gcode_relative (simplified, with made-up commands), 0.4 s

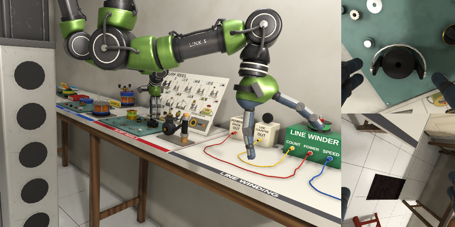R 235 -555 185, 19 -55 -82, 46 -68 56, 126, tips 0 -75 146, 12 74 147, -12 74 147. L 525 160 66, 0 0 -100, 53 85 0, 92, tips 0 54 146, 12 -55 146, -12 -55 147. Base. Camera -327 -747 338, 72 67 -21, 69 -72 7

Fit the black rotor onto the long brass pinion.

T2 G91 G1 X-0.4 Y-0.7 Z-19.7 A0.0 B0.0 C0.0 S92.6
